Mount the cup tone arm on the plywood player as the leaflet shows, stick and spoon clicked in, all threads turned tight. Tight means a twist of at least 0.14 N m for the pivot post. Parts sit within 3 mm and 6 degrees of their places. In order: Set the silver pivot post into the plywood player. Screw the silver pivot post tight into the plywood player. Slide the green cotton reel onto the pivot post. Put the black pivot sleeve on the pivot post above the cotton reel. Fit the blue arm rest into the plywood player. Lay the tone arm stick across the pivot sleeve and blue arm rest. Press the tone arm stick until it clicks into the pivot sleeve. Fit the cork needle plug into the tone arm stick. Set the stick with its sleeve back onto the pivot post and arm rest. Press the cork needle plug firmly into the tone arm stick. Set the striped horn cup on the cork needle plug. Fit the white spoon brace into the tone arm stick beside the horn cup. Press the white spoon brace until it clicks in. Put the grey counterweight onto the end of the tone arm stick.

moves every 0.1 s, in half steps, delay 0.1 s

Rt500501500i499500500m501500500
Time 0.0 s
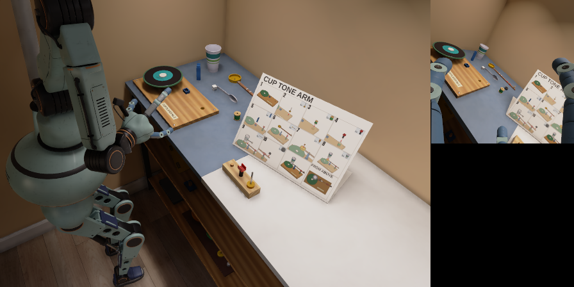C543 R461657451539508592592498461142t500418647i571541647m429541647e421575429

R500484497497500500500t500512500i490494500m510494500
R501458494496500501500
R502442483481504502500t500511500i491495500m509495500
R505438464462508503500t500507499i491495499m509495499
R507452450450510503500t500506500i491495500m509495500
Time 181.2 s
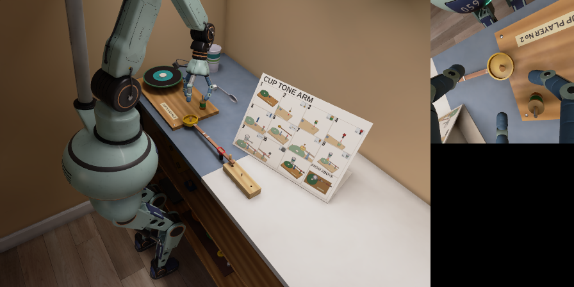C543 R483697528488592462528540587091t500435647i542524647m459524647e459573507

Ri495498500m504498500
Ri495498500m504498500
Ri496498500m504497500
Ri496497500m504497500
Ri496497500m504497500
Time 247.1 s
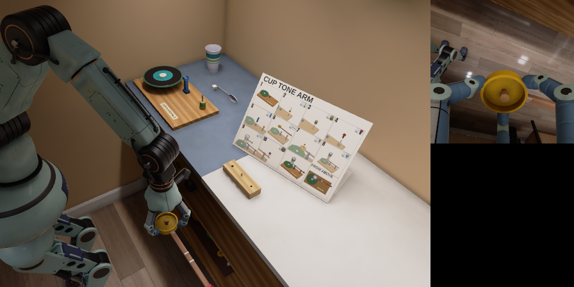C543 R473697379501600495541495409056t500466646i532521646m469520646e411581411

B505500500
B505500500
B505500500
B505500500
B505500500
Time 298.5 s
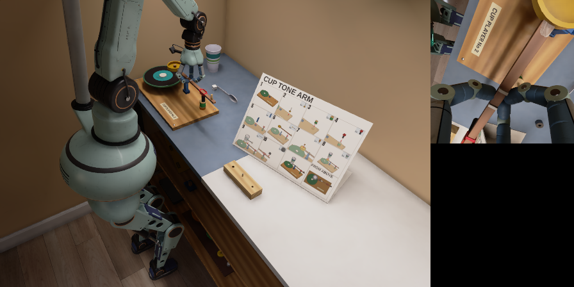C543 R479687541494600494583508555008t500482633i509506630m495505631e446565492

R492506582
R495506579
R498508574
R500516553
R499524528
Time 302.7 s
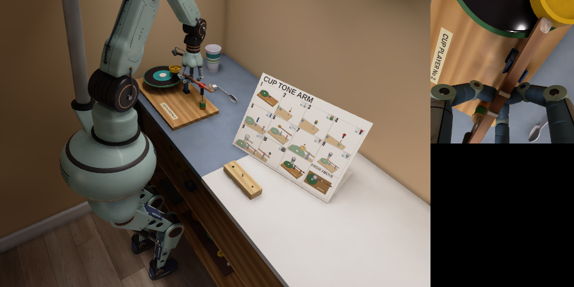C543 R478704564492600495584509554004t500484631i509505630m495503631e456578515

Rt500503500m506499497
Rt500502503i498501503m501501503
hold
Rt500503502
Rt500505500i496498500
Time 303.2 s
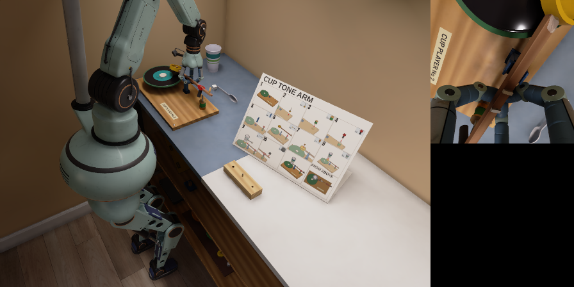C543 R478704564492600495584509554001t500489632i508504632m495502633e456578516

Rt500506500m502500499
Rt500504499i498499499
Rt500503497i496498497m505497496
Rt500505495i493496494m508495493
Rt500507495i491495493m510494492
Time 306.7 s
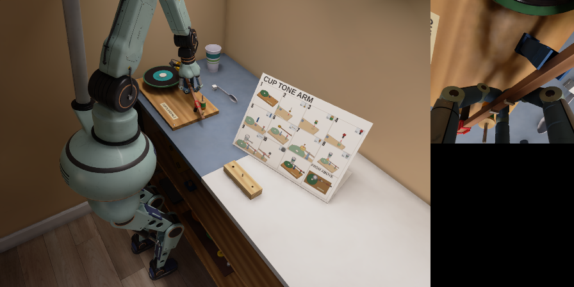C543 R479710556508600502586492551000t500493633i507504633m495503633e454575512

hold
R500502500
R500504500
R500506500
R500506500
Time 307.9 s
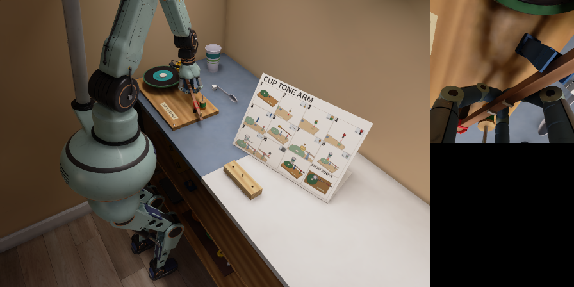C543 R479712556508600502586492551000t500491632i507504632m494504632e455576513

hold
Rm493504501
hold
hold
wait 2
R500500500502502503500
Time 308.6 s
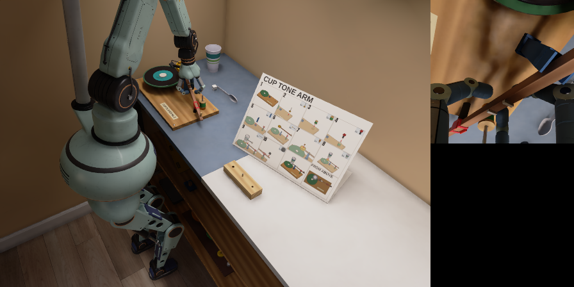C543 R479712556508600502586492551028t500478633i519511633m481511633e455576513

R500498500504502505500
R500496500504502505500
R500496500505504506500
R500498500505504506500
R499498498503504508500
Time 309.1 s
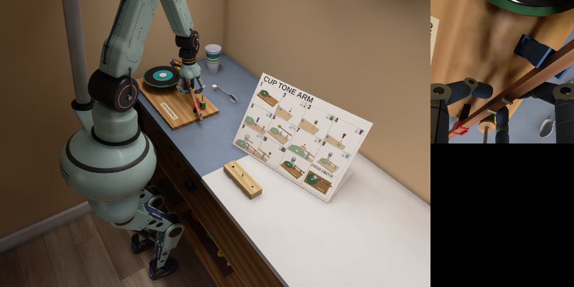C543 R479711556504600505587494548028t500478633i519511633m481511633e456575512

R497498500503504508500
R498498501505504506500
R500498500505504506500
R500496500505504506500
R500496500503504508500
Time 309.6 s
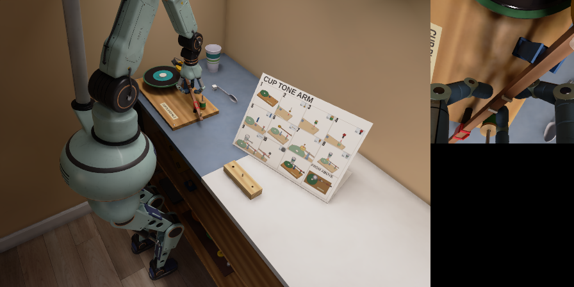C543 R479710556498600509589498545028t500478633i519511633m481511633e457575510

R500498500503504508500
R500498500505504506500
R498496501505506506500
R498496501503504508500
R500498500503504508500
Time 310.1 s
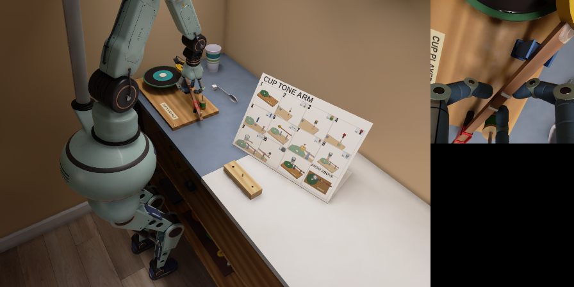C543 R478709556492599513591502541028t500478633i519511633m481511633e458575509

R500498500503504508500
R500498500505504506500
R500498500505504506500
R500496500503504508500
R500496500504504509500
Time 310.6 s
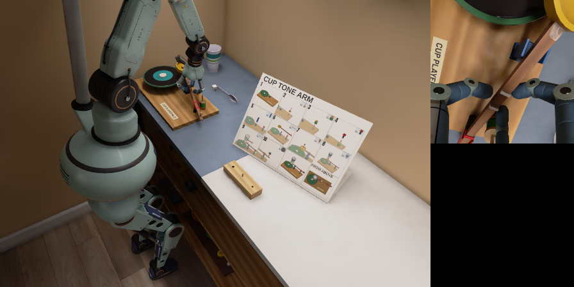C543 R478709557486598517592506538028t500478633i519511633m481511633e459575508

R498498501503504508500
R500498500503504508500
R500498500502504506500
hold
hold
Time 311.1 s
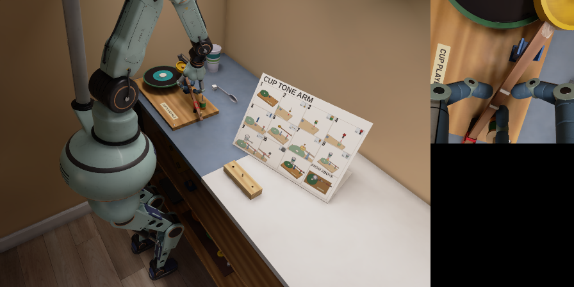C543 R478708557480596520593512535028t500478633i519511633m481511633e461575507

hold
hold
hold
R499500498
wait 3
R501500502t500506500i496497500m504497500
R501500504502500499500
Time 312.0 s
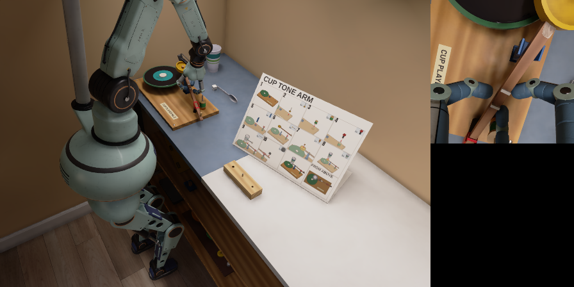C543 R478708557480596520593512534028t500478633i519511633m481511633e461575507

Ri496497500m505497500
Rt500504500i495498500m505498500
Rt500499500i499500500m505497500
Ri501500500m505497500
Rm505496499
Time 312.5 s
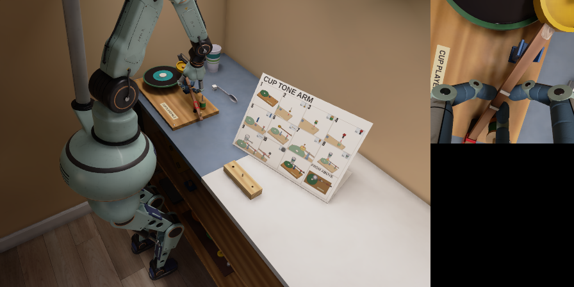C543 R478708557481596520593511535016t500483633i514509633m487508633e461575507

Rm505496499
Rt500502499i498499499m501499498
Rt500504498i495498497m503498497
Rt500506496i493496495m505496495
Rt500506496i493496495m506495495
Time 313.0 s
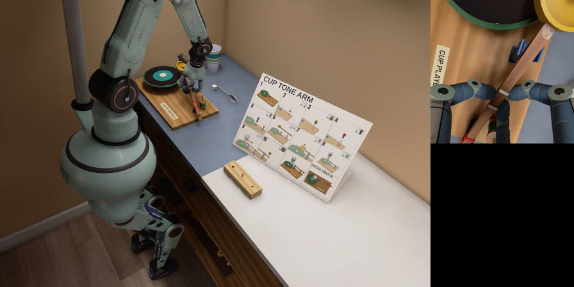C543 R478708557481596520593511535013t500482633i513508632m491507632e461575507

Ri496497498m505495496
Rt500506497
Ri497497499m504495497
hold
hold
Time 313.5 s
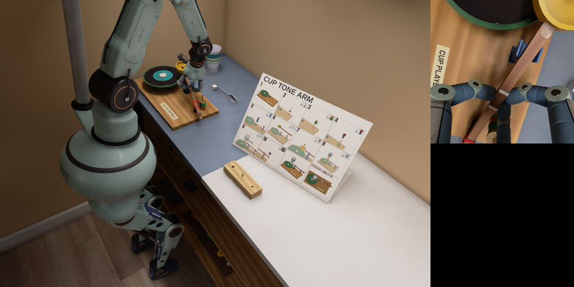C543 R478708557481596520593511534009t500483632i509507630m494506631e461575507

hold
R500488500
R500476500
R500472500493500498500
R500472500489500496500
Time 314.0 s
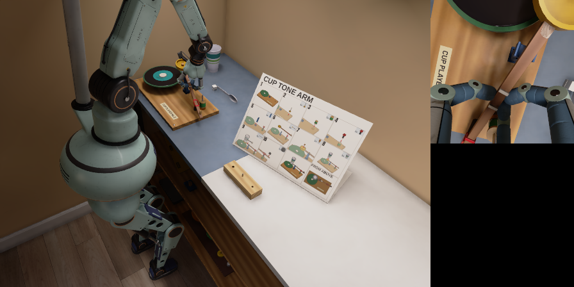C543 R478705557481596521593511535008t500483632i508506630m494506631e459574506

R500474500485500494500
R500476500484500492500
R501476502484500492500
R501474502484500492500
R502476503487498492500
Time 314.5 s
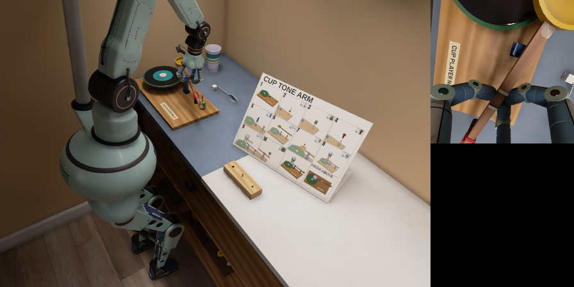C543 R478698557487599507594510533008t500483632i508506630m494506631e455572505

R499482506488494494500
R500488510492490496500
R500494513496488498500
R500498513497486500500
R498500511500486500500
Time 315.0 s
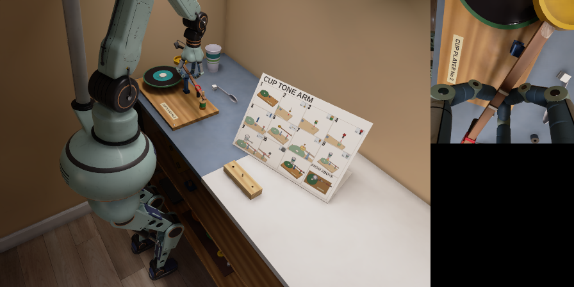C543 R478694559491600498591509540008t500483632i508506630m494506631e453571506

R500502513500486500500
R500502513500488500500
R500502513500486500500
R498502511500486500500
R500504510500490500500
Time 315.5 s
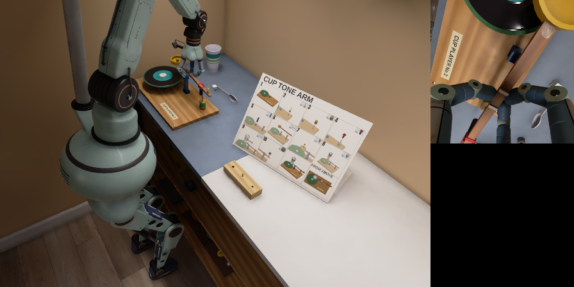C543 R478694562492600497585509551008t500483632i508506630m494506631e453573509

R500508507500492500500
hold
R498502501
hold
hold
hold
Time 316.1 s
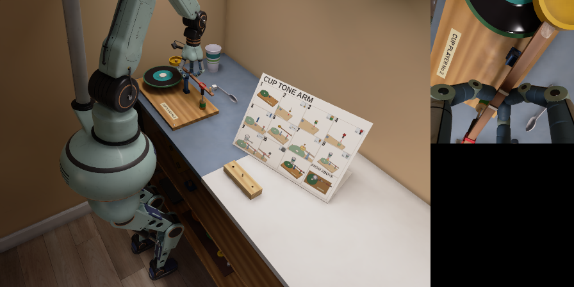C543 R478696564492600496583509555008t500483632i508506630m494506631e454574510

R500504500
R500506500500502497500
R498506501
R498504501
hold
R502504499
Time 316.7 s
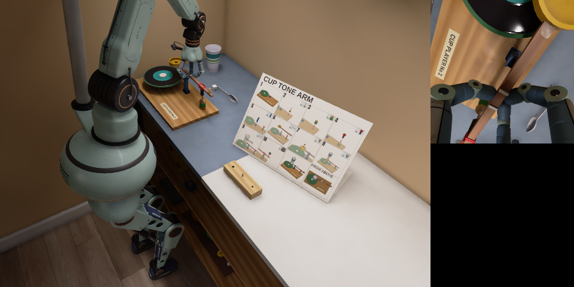C543 R477697564493600496583508555008t500483632i508506630m494506631e454574511

hold
R500502500
R501502502
R500504500
R500502500
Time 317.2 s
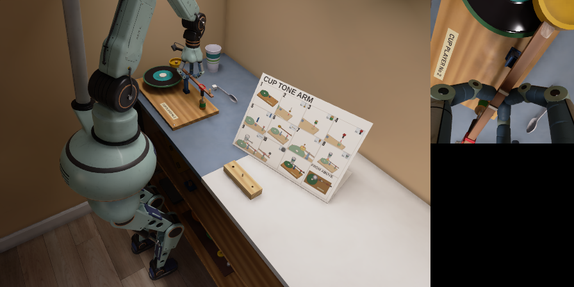C543 R478698564493600496583508555008t500483632i508506630m494506631e454574511

hold
hold
R500502500
R500504500498500501500
R500506500
R500508500
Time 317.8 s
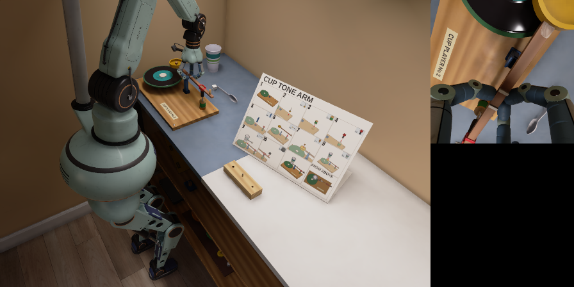C543 R478698564493600496583508555008t500483632i508506630m494506631e454575512

R500510500
R500510500
R500508500
R500506500
hold
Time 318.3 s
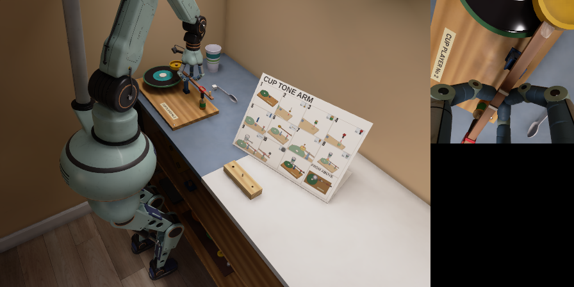C543 R478701564492600496583509554008t500483632i508506630m494506631e455576513

hold
hold
R500502500
R500506500
R500508500
R500508500
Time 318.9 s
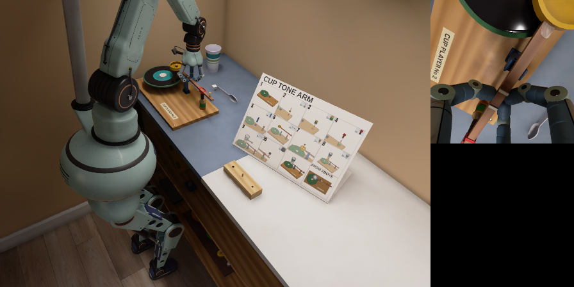C543 R478702564492600496583509555008t500483632i508506630m494506631e456576514

R500508500
R500508500
R500508500
R500506500
R500504500
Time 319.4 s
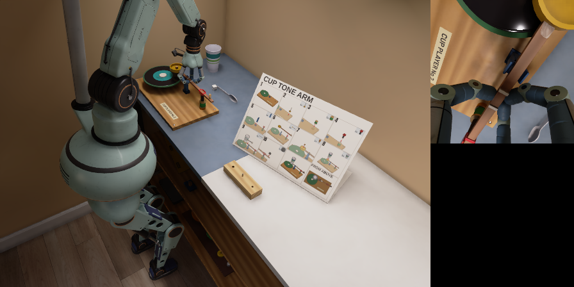C543 R478704564492600496583509554008t500483632i508506630m494506631e456577515

R500502500502500499500
hold
hold
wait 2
Rt500503498i499498499m502497498
Rt500501500i500499500m500499500
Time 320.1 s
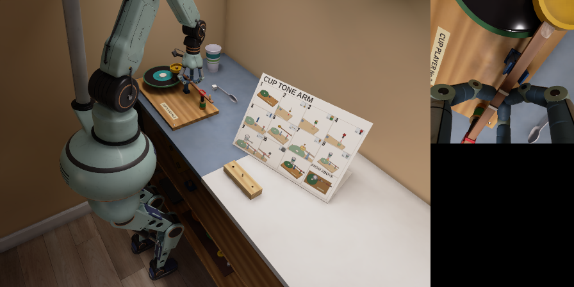C543 R478705564493600496583508555008t500483632i508506630m494506631e456577515

Rt500498500i502501500m498501500
Rt500496500i503502500m496502500
Rt500494499i507504500m491505500
Ri508503502m489505501
Rt500499500m492503501
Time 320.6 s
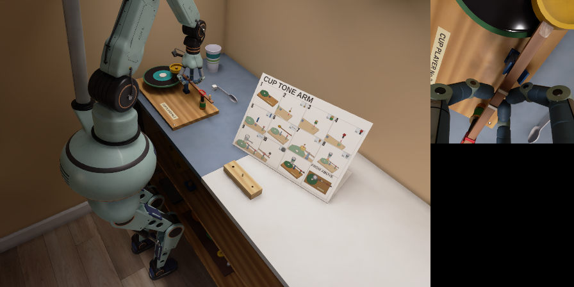C543 R478705564493600496583508555013t500480633i510508630m492508631e456577515

Rt500502500
R500494500m498499501
R500484500t500502500
R500474500i501500501
R498472501
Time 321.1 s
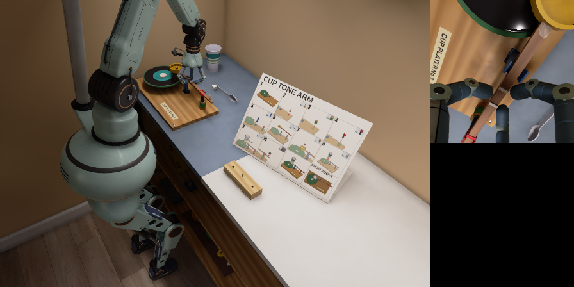C543 R478703564493600496583508555025t500479632i517510632m482511632e456577514

R498478501
R500490500
hold
hold
R501486502
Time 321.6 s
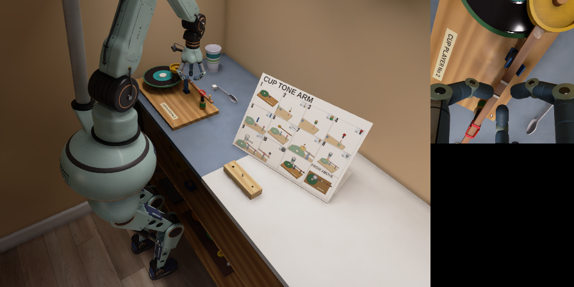C543 R477699564493600496583508555026t500479632i518510633m482510633e454575512

R501474502
R500482500
R499496498
hold
R500500500
Ri501501500
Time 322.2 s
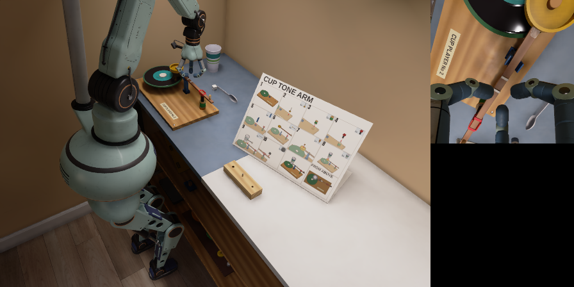C543 R478695564493600496583508555026t500479632i518510633m482510633e453574510

Rt500488507i510506507m490506507
Rt500459512i535521513m465520513
Rt500434505i562536505m438536505
Rt500429491i567538490m433539490
Rt500451484i548528482m452528482
Rt500473486
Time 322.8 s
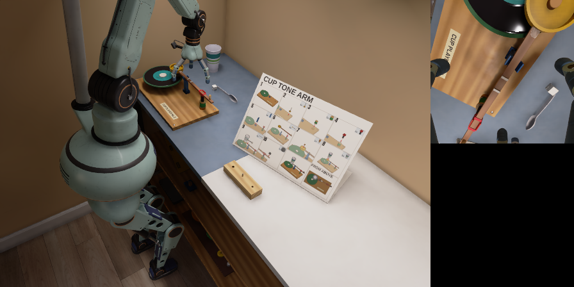C543 R478695564493600496583508555142t500408638i582547640m418547640e453574510

Ri508505493
hold
R500500500500498500500t500507506i495497504m506497504
R498498501500492503500t500512509i488493508m511493508
R496496501498484504500m511493509
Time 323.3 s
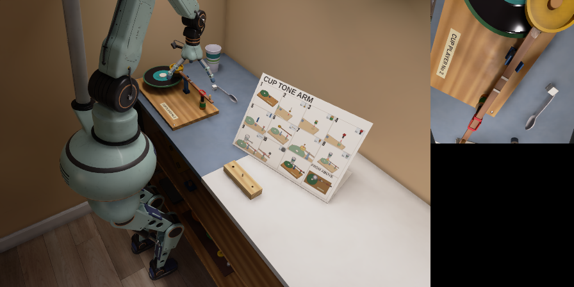C543 R477695564493600496583508556142t500395631i593554631m408553631e453574510

R496496501499476506500t500513510i491494507m510494508
R494496502500470507500t500510507i494496505
R492494503502468509500t500503502i496498503m506497504
R492494503502468509500t500503502i495497504m505498503
R493496500502468509500t500498499i499499501m502499501
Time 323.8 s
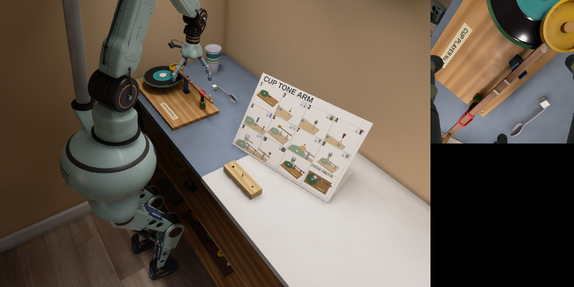C543 R476694564489599494568512573142t500410642i581547639m420546640e454574511

R494496502502468509500t500511505i484490508m517490507
R492494503503468510500t500502501i497499502m501499501
R492494503503468510500t500518506i476486508m524486508
R493494500503468510500t500496499i505503498m493504497
R494494502503468510500
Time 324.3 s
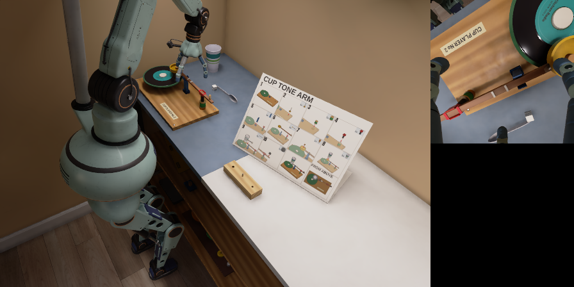C543 R474692565482598492541515590142t500416644i571541645m430540646e454575512

R492494503504468509500
R492496503504468509500
R491494502503470510500
R492494503506470511500
R492494503506468511500
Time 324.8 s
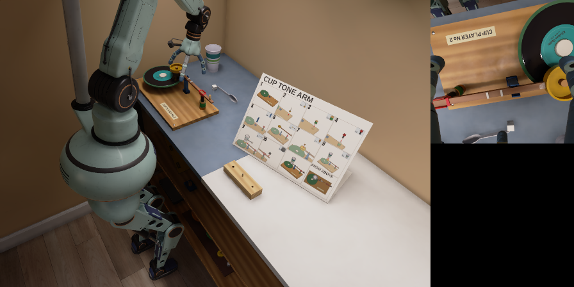C543 R471691565476597489511514598142t500411643i577544643m424544643e455576513

R493496500506470511500
R493496500506470511500
R494494502506470511500
R492494503507470512500
R492494503508470511500
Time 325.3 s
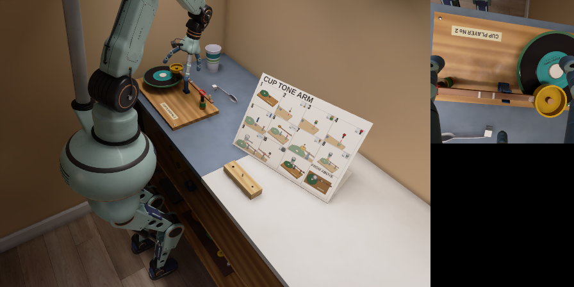C543 R469689566470594486477507597142t500411643i577544643m423544643e456577514

R493494500508468511500
R493496500508470511500
R492496503507470512500
R492494503508470511500
R492494503510470513500
